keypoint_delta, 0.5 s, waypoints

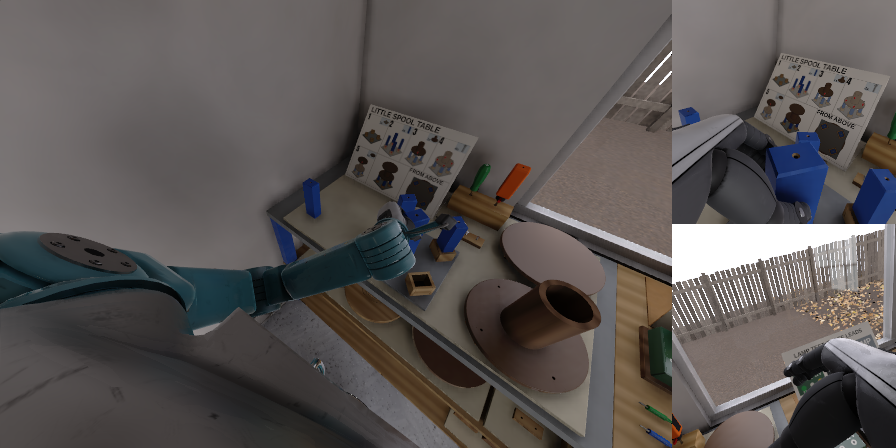R 580 171 34, -16 57 80, 98 0 20, 96, tips 15 -12 123, 21 106 124, 4 106 125. L 173 388 336, 67 71 25, 35 0 -94, 29, tips 15 -25 124, 21 -68 125, 4 -69 125. Base. Head 33 48. Camera 626, 0 74 67, 100 0 0

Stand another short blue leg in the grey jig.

R503502500499499501499499501t500500500i500500500 L502500500495501514505501487t502487497i500509497m500503499 B490505519 E499500
